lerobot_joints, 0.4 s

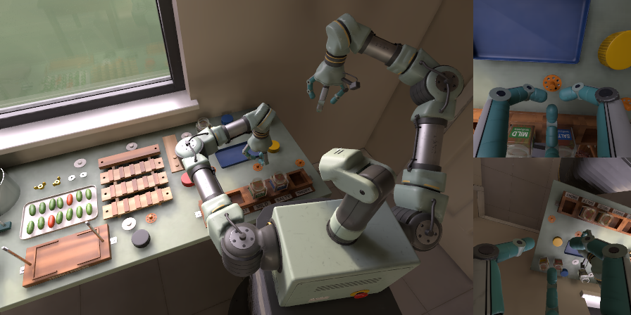R joints 130 22 -102 78 -100 127 100, 490 -120 343, 0 0 -100, 0 100 0, 62, tips 0 -39 141, 34 19 141, -34 19 141. L joints 84 22 -80 96 -137 121 -11, 506 75 52, 0 0 -100, 74 -67 0, 21, tips 0 21 131, 15 -8 130, -15 -9 130. Torso joints 261. Base. Camera -208 271 929, 64 -9 -76, -14 -99 1
{"right_j1.pos": 130.1, "right_j2.pos": 22.2, "right_j3.pos": -101.6, "right_j4.pos": 77.6, "right_j5.pos": -100.2, "right_j6.pos": 127.4, "right_j7.pos": 99.9, "right_grip.pos": 44, "right_thumb_x.pos": 0.0, "right_thumb_y.pos": -39.1, "right_thumb_z.pos": 141.4, "right_index_x.pos": 34.0, "right_index_y.pos": 19.4, "right_index_z.pos": 141.2, "right_middle_x.pos": -34.0, "right_middle_y.pos": 19.4, "right_middle_z.pos": 141.2, "left_j1.pos": 83.9, "left_j2.pos": 22.5, "left_j3.pos": -80.1, "left_j4.pos": 95.6, "left_j5.pos": -136.8, "left_j6.pos": 121.0, "left_j7.pos": -11.3, "left_grip.pos": 14, "left_thumb_x.pos": 0.0, "left_thumb_y.pos": 20.7, "left_thumb_z.pos": 130.9, "left_index_x.pos": 14.9, "left_index_y.pos": -8.4, "left_index_z.pos": 130.4, "left_middle_x.pos": -14.6, "left_middle_y.pos": -8.8, "left_middle_z.pos": 130.3, "t1.pos": 261.4, "forward.pos": 0.0, "left.pos": 0.0, "turn_left.pos": 0.0}

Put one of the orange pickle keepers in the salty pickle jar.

{"right_j1.pos": 130.2, "right_j2.pos": 22.1, "right_j3.pos": -101.7, "right_j4.pos": 77.3, "right_j5.pos": -100.2, "right_j6.pos": 127.7, "right_j7.pos": 99.6, "right_grip.pos": 44, "right_thumb_x.pos": 0.0, "right_thumb_y.pos": -39.8, "right_thumb_z.pos": 142.0, "right_index_x.pos": 33.9, "right_index_y.pos": 19.4, "right_index_z.pos": 141.9, "right_middle_x.pos": -33.9, "right_middle_y.pos": 19.4, "right_middle_z.pos": 141.9, "left_j1.pos": 79.6, "left_j2.pos": 22.3, "left_j3.pos": -79.9, "left_j4.pos": 95.7, "left_j5.pos": -139.9, "left_j6.pos": 119.3, "left_j7.pos": -10.5, "left_grip.pos": 10, "left_thumb_x.pos": 0.0, "left_thumb_y.pos": 17.0, "left_thumb_z.pos": 131.0, "left_index_x.pos": 10.4, "left_index_y.pos": -6.1, "left_index_z.pos": 129.6, "left_middle_x.pos": -10.7, "left_middle_y.pos": -6.1, "left_middle_z.pos": 129.6, "t1.pos": 259.7, "forward.pos": 0.0, "left.pos": 0.0, "turn_left.pos": 0.0}
